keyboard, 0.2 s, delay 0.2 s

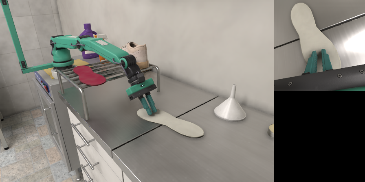R 39 404 675, 39 82 -42, -84 13 -53, 14. Camera 426, -2 42 91, 100 5 0

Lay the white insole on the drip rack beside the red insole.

> a16 w16 i5 e3 j3
